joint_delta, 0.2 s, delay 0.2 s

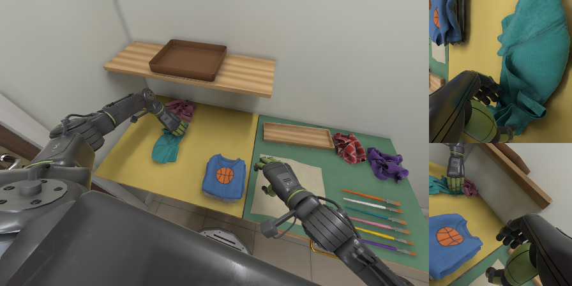R joints 13 41 -51 144 5 -64 37, 336 -44 193, 30 22 -93, 75 55 37, 48, tips 15 15 124, 21 78 126, 4 78 125, -13 79 122, -28 81 110. L joints 47 50 -57 54 100 -67 -141, 534 400 44, 52 5 -85, 43 85 31, 50, tips 15 -14 124, 21 -79 125, 4 -79 125, -13 -80 121, -27 -82 109. Torso joints 460. Base. Head 20 55. Camera 90 26 678, 54 20 -82, 34 -94 0

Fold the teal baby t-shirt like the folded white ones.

R500500500500500500500499t500500500m500500500l500500500 L510553508574502465604501t500501500i500499500m500500500r500500500l500500500
